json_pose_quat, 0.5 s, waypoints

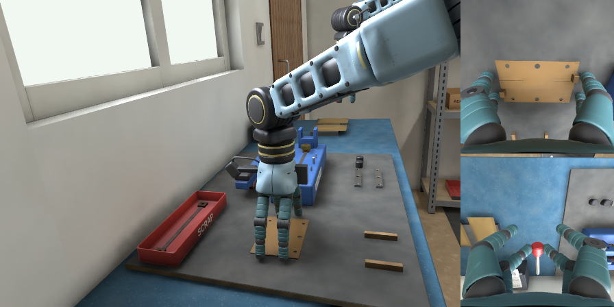R 483 -162 165, 0 0 -100, -24 97 0, 57, tips 19 -37 131, 19 37 131, -19 16 131, -19 -16 131. L 435 407 24, 0 0 -100, 24 -97 0, 112, tips 19 72 128, 19 -73 127, -19 -71 127, -19 73 128. Base. Camera 195 865 336, 56 -77 -30, -82 -56 -10
{"right": {"position": [0.483, -0.162, 0.165], "rotation": [0.000, 0.121, -0.993, -0.001], "gripper": 0.057, "thumb": [0.019, -0.037, 0.131], "index": [0.019, 0.037, 0.131], "middle": [-0.019, 0.016, 0.131], "ring": [-0.019, -0.016, 0.131]}, "left": {"position": [0.435, 0.407, 0.024], "rotation": [0.001, -0.993, -0.121, -0.001], "gripper": 0.112, "thumb": [0.019, 0.072, 0.128], "index": [0.019, -0.073, 0.127], "middle": [-0.019, -0.071, 0.127], "ring": [-0.019, 0.073, 0.128]}, "base": [0.000, 0.000, 0.000]}

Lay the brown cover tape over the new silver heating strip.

{"right": {"gripper": 0.058, "middle": [-0.019, -0.001, 0.124], "ring": [-0.019, 0.001, 0.124]}, "left": {"position": [0.435, 0.407, 0.025], "gripper": 0.111, "thumb": [0.018, 0.060, 0.134], "middle": [-0.019, -0.054, 0.133], "ring": [-0.019, 0.073, 0.127]}}
